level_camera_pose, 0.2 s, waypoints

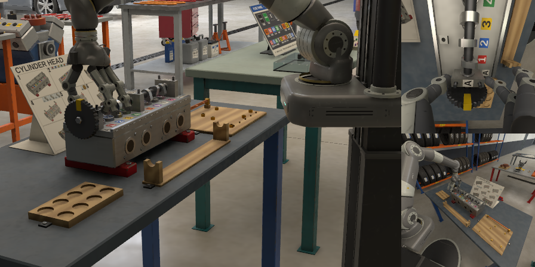R -308 416 1675, 1 100 -6, 88 -4 -47, 75, tips 0 -50 176, 30 103 172, 0 48 178, -30 103 172. Base. Camera 614, 0 29 96, 100 1 0
R423604669501600494588496453075t500500500i500500500m500500500r500500500 B500500500

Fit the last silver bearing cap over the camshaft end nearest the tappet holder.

R423600669501600494588496453083t500494500i500503498m500506500r500503498
